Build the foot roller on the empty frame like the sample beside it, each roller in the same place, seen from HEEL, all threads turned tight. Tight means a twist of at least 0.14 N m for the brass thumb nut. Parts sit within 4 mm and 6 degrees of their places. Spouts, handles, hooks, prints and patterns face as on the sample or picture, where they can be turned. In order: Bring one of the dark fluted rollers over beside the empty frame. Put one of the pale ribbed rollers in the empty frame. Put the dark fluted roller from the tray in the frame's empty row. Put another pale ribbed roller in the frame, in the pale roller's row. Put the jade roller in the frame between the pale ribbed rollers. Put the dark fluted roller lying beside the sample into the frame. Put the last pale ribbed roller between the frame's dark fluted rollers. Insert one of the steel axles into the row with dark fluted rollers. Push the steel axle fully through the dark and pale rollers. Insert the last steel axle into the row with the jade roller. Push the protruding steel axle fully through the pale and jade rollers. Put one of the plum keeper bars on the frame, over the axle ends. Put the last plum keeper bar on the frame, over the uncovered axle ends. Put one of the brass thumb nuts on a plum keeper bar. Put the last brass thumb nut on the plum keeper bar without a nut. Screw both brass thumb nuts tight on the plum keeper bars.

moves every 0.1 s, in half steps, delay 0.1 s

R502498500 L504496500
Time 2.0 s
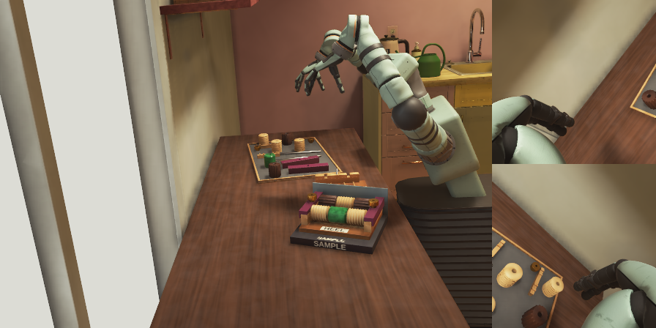C518 R556596765500600500402500520081t513490603i518589604m503590605e625581811 L552575638500600500598500480080t513510603i518411604m503410605e603586594

R504490500 L506490501
R508476501500500502500e506480497 L508476501500500502500e504482500
R510462499e512460495 L510462499e512464497
R510448499500500502500e515446491 L514450499500500502500e516450497
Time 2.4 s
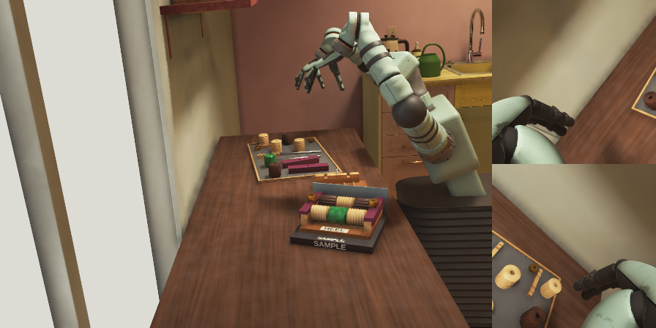C518 R556592765500600500402500520081t513490603i518589604m503590605e625580811 L552571638499600500598501480080t513510603i518411604m503410605e603584594

R508444499e513446487 L510444499e512446503
R504450500e509450489 L504448500e508448505
R500456502e509452491 L500454502e508450503
R498458502e509452491 L498458502e512452499
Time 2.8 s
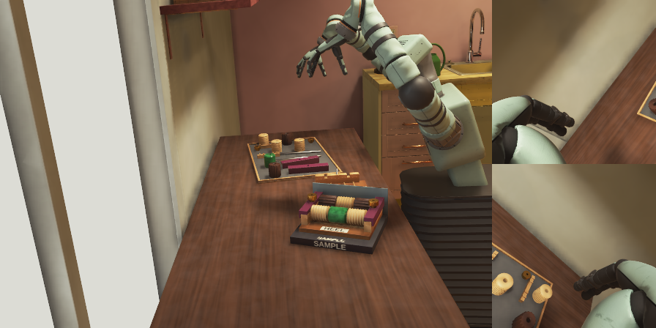C518 R558580764499600500402499520081t513490603i518589604m503590605e629567809 L554560638499600500598501480080t513510603i518411604m503410605e607572594

R500458502e509452491 L502456502e512452501
R502458502e509454491 L504456502e510454501
R502460502e507456491 L502460502e508456501
R500462500e507458491 L500462500e506458501
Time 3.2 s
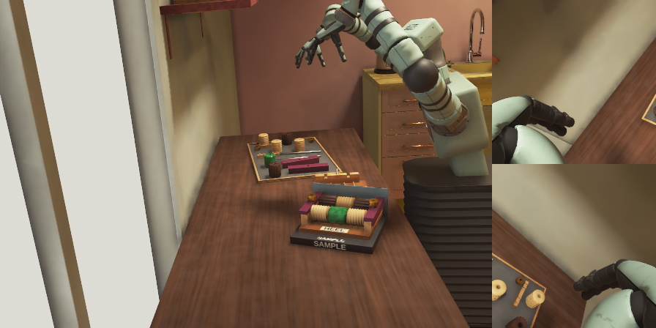C518 R557571764499600500402499520081t513490603i518589604m503590605e632556807 L554550638499600500598501480080t513510603i518411604m503410605e610561594

R500464502e505458490 L498462502e506458503
R500464502e505458490 L498462502e506458503
R500466502500500500500e503460490 L500464502500500500500e504460502
R498472502e503462492 L498472502e504464500
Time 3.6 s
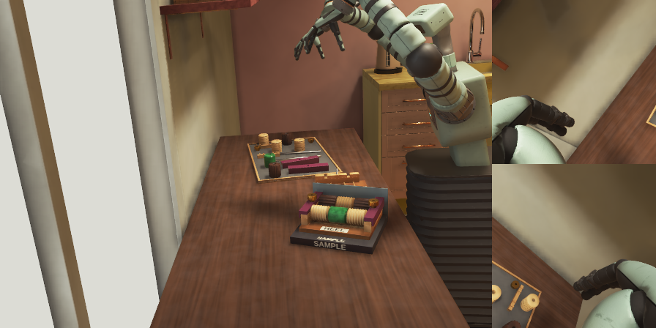C518 R556563764499600500402499520081t513490603i518589604m503590605e634546805 L553543638499600500598501480080t513510603i518411604m503410605e612551594

R498486502500500500500e501474494 L498484502e502474498
R498498502 L498494502500500500500e498490500
Le494500503
hold
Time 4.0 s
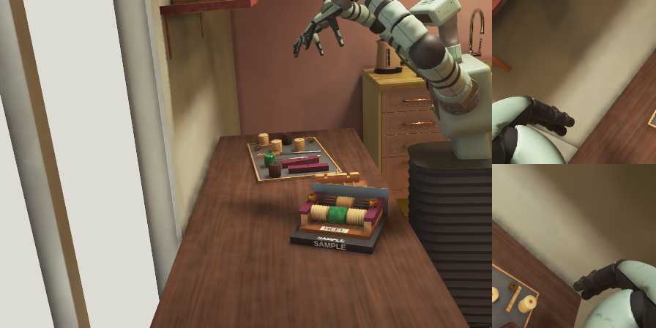C518 R556561765500600500402500520081t513490603i518589604m503590605e635540804 L552540638500600500598500480080t513510603i518411604m503410605e613546594

R504494500500500500500 L504494502500500500500
hold
hold
R505498494496500500500
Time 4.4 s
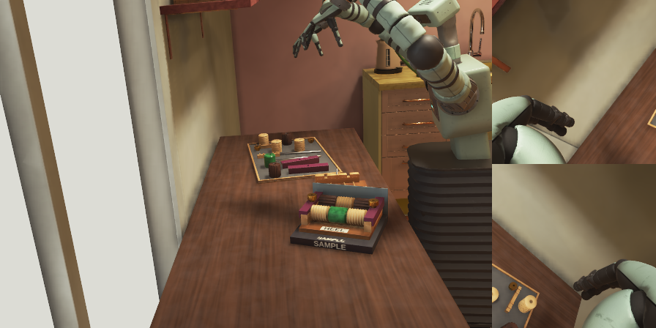C518 R555562765500600500402500520081t513490603i518589604m503590605e635540804 L552540638500600500598500480080t513510603i518411604m503410605e613546594

R500504484488500501500 L504496500
R497510470478498502500e494510503
R497514455468498501500e494510503
R500516442456500497500e489516505
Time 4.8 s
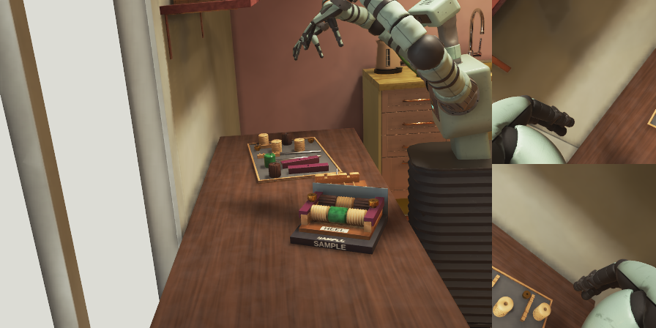C518 R555564759500599488402502519081t513490603i518589604m503590605e635541804 L552540638500600500598500480080t513510603i518411604m503410605e613546594

R504514426444502494500e487520507
R507510414433506491500e487524509
R510502409421510485500e487528511
R512488405408514476500e487534513
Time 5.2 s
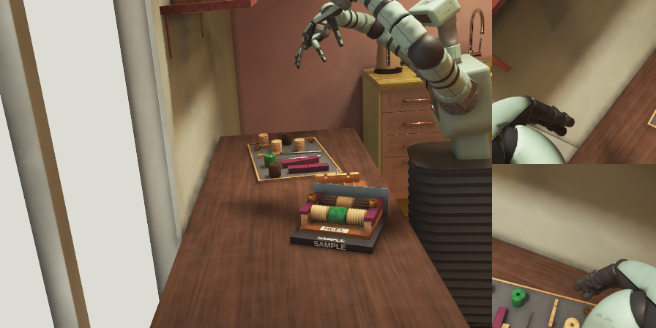C518 R555567740504584446403517518081t513490603i518589604m503590605e633545806 L552540638500600500598500480080t513510603i518411604m503410605e613546594

R514470409397520465500e486538515
R513454421386526454500e486542517
R506440442380530441500e488546519
R493434469373534426500e490548519
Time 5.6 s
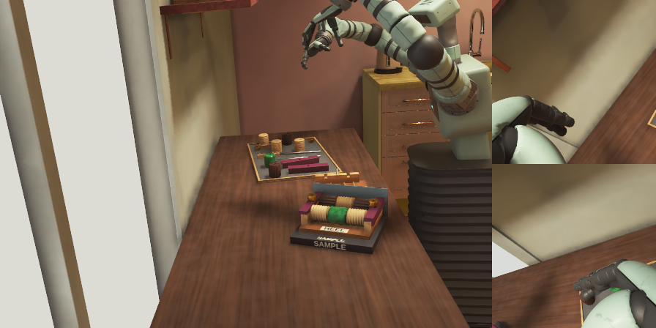C518 R557557719505517402417555505081t513490603i518589604m503590605e630552809 L552540638500600500598500480080t513510603i518411604m503410605e613546594

R476438501368536413500e488552517
R458452534366536403500e492552517
R443480564364538395500
R436516586363540389500
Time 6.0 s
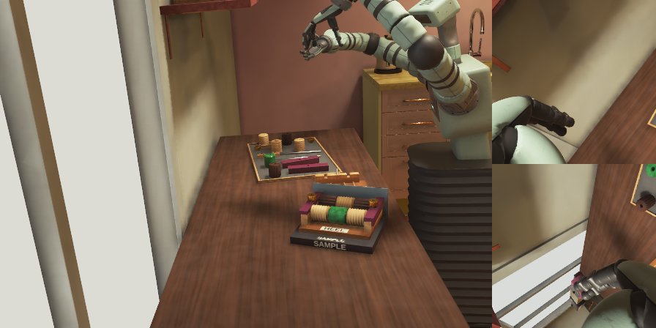C518 R548543723460437434462577449081t513490603i518589604m503590605e629561813 L552540638500600500598500480080t513510603i518411604m503410605e613546594

R439556600363544389500
R451596603369548389500e499554514
R473630598375550392500e503546512
R499646582386556401500e503540510
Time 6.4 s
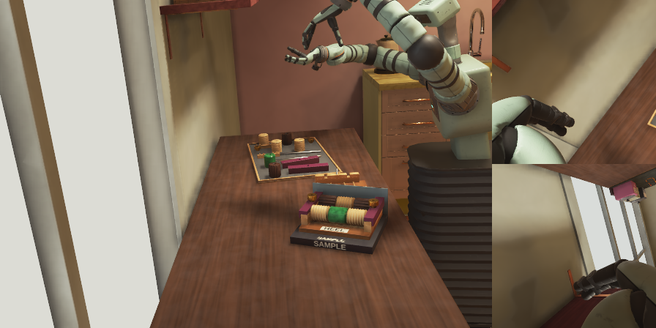C518 R534561747405474515480517404081t513490603i518589604m503590605e629573816 L552540638500600500598500480080t513510603i518411604m503410605e613546594

R519642564401560411500e494540501
R533618546418562425500e487536495
R539588528436560439500e479528486
R540564516451556450500e478518482
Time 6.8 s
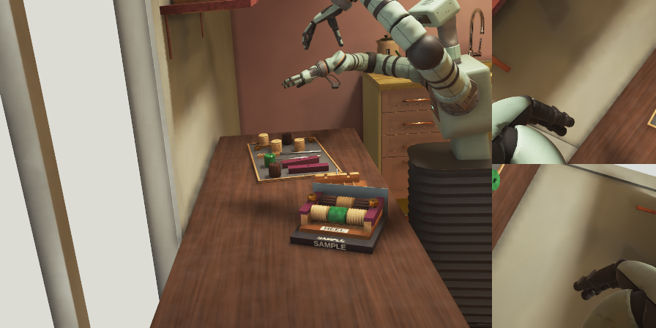C518 R539593761429554545436478426081t513490603i518589604m503590605e628582818 L552540638500600500598500480080t513510603i518411604m503410605e613546594

R543548509462550458500e476518479
R544536505470546465500e476518479
R540528504477540469500e478518480
R536520504485534474500e482514482
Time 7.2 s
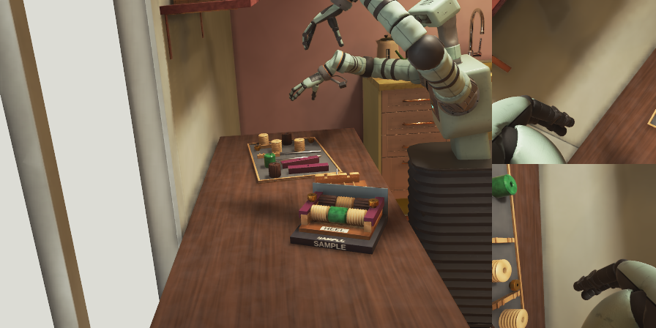C518 R549605763468583545409486461081t513490603i518589604m503590605e624586814 L552540638500600500598500480080t513510603i518411604m503410605e613546594

R534514502490528479500e484512484
R528508501494522485500e487512487
R522504500495516489500e489510487
R516500502497512492500e493506491
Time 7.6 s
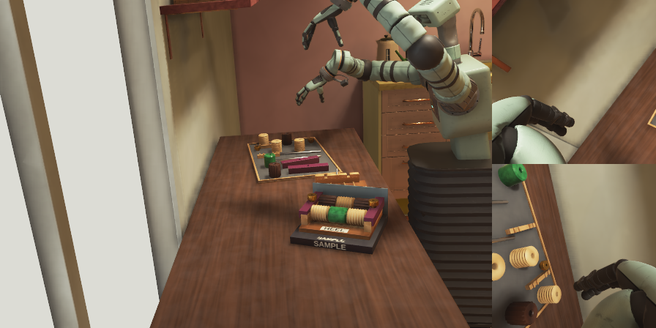C518 R556608763488590542402497480081t513490603i518589604m503590605e621589811 L552540638500600500598500480080t513510603i518411604m503410605e613546594

R512500501499508494500e494506495
hold
hold
hold
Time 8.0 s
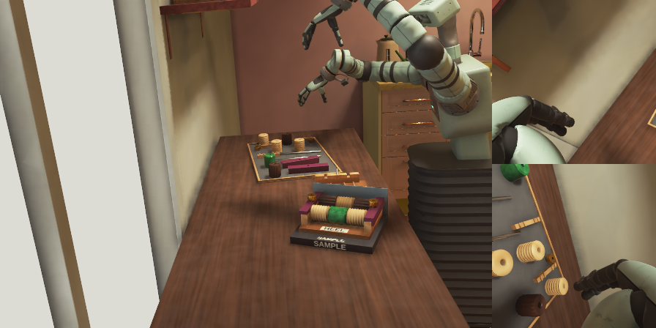C518 R558609763494591542401500485081t513490603i518589604m503590605e620589810 L552540638500600500598500480080t513510603i518411604m503410605e613546594

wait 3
R504496500
hold
R504496502
hold
R504496500
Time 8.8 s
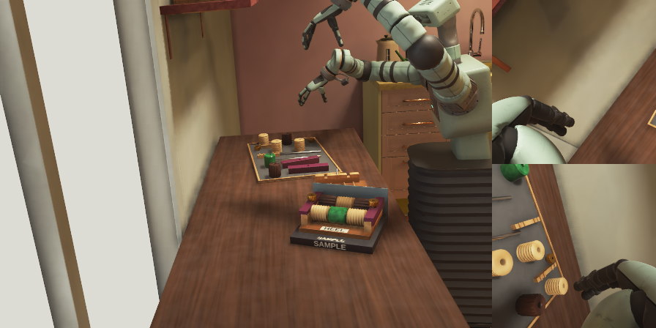C518 R558609763494591542401500485081t513490603i518589604m503590605e620589810 L552540638500600500598500480080t513510603i518411604m503410605e613546594

hold
B501503501
B502513506
B505527513
